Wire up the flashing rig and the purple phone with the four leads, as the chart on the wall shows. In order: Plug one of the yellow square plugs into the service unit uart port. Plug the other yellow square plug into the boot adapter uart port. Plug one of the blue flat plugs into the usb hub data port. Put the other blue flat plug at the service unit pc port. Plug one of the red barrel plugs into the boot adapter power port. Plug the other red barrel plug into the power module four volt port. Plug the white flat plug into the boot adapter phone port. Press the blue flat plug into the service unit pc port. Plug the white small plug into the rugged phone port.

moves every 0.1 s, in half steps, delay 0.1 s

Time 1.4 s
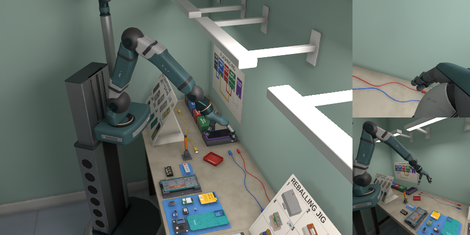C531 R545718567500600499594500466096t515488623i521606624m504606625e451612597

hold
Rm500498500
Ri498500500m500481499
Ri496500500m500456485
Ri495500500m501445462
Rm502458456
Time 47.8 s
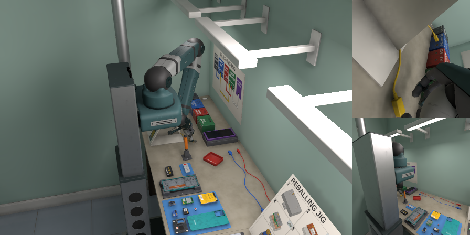C531 R516769635543590500498501600020t517522606i517571608m506544574e518643644

R499524496503488487500
R500524498
R500518500
hold
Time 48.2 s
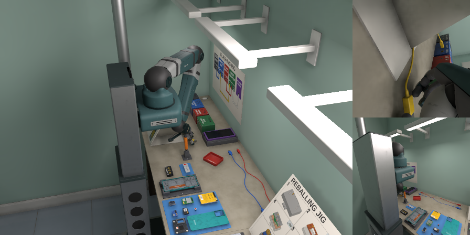C531 R517774635550587504491500600020t517522606i517571607m506544574e518650644

R498504499
hold
R500504498
Rt501504501i501496501
hold
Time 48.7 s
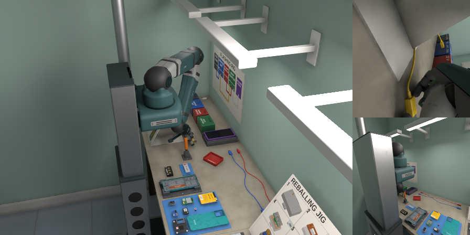C531 R516774635549587505491499600019t517523606i517570607m506544574e518650644

hold
Rt501503500i501495500
hold
Rt500498500i500495501
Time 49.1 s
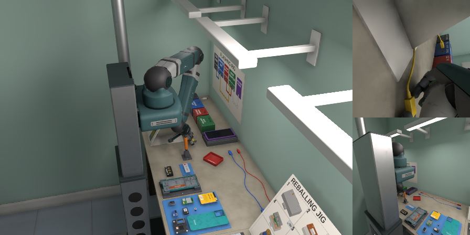C531 R516774635549587505491499600013t517527606i518566607m506544574e518650644

Ri500496501
Ri500496501
Ri500496501
Ri500496501
Ri500496501
Ri500496501
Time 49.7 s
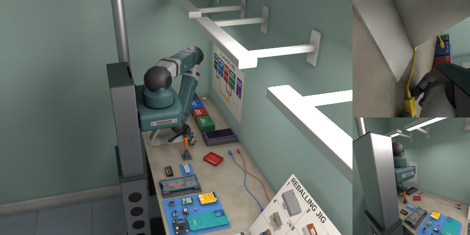C531 R516774635550587505491499600014t517524606i518562607m506544574e518650644

Ri500496501
Ri500498501
Rt501509498i501493497m500500499
Rt502518494i503486492m500500497
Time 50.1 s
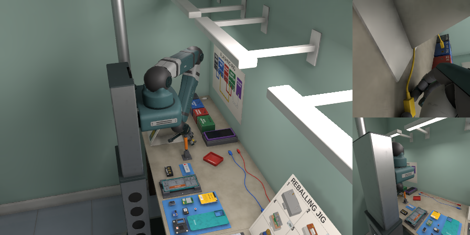C531 R516774635549587505491499600013t517524606i518560607m506544574e518650644

Rt503524489i505481487
Rt503520491i504484490m500500497
Rt503521490i504481489m500500497
Rt503521489m500500497
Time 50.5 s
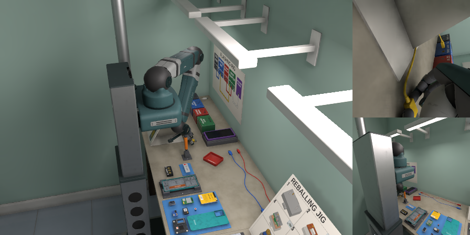C531 R516774635549587504491500600005t517531606i519557606m506544571e518650644

R502506501i504480486m500500497
hold
Rm500500497
hold
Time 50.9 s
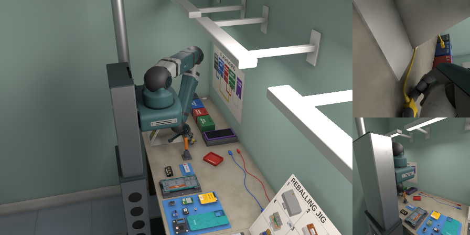C531 R516774635549587504491500600004t517532607i519557608m507544566e518650644

Rt503519487m500500497
hold
hold
Rm500501498
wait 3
